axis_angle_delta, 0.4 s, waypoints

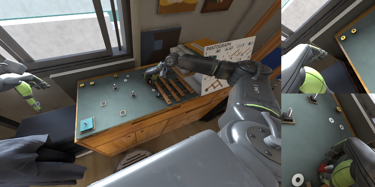R 514 -264 30, 0 0 -100, 72 70 0, 15, tips 15 31 124, 24 62 125, 6 61 125, -10 40 61, -21 40 55. L 440 250 206, 0 0 -100, -100 0 0, 96, tips 15 12 123, 21 -106 124, 4 -106 125, -13 -107 122, -28 -104 102. Base. Head -21 51. Camera 93 -28 499, 58 -23 -78, -36 -93 0

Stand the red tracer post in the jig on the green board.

right position: -0.4 0.5 1.0; rotation: -0.07 -0.15 -0.99 1.0; gripper: 0.1; thumb: 0.1 1.3 -0.4; index: -0.1 -0.7 -0.2; middle: 0.0 -0.8 -0.3; ring: 0.0 0.0 -0.3; little: 0.0 0.1 -0.3
left position: 0.0 0.0 0.0
base: 0.0 0.0 0.0
head: 0.1 0.0
